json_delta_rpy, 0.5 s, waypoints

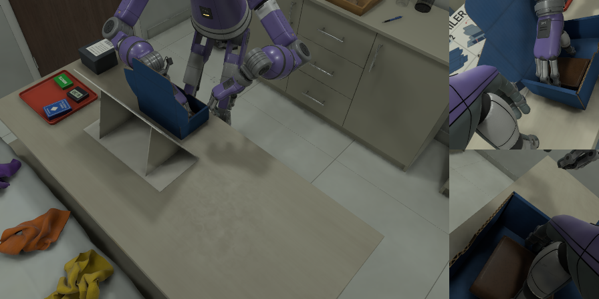R 476 79 27, 0 0 -100, 32 95 0, 96, tips 15 -12 123, 21 106 124, 4 106 125, -12 107 122. L 481 261 137, 1 0 -100, -58 81 0, 32, tips 15 -23 124, 21 -70 125, 4 -71 125, -13 -71 122. Base. Camera 1415 625 1121, -60 -22 -77, -38 92 3

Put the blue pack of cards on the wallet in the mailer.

{"right": {"position": {"x": 0.0, "y": 0.0, "z": 70.0}, "rotation": {"roll": 0.0, "pitch": 0.0, "yaw": -0.6}, "thumb": {"thumb_x": 0.1, "thumb_y": -0.4, "thumb_z": 0.7}, "index": {"index_x": -0.1, "index_y": -0.5, "index_z": 0.8}, "middle": {"middle_x": 0.1, "middle_y": 0.2, "middle_z": 0.0}, "ring": {"ring_x": 0.1, "ring_y": -1.0, "ring_z": -0.1}}, "left": {"position": {"x": -0.1, "y": 1.0, "z": 0.0}, "grip": 0.34, "thumb": {"thumb_x": 0.1, "thumb_y": -0.1, "thumb_z": 0.0}, "index": {"index_x": 0.0, "index_y": -0.1, "index_z": 0.0}, "middle": {"middle_x": 0.0, "middle_y": -0.1, "middle_z": 0.0}, "ring": {"ring_x": 0.0, "ring_y": -0.1, "ring_z": 0.0}}, "base": {"forward": 0.1, "left": 0.1, "turn_left": 0.0}}
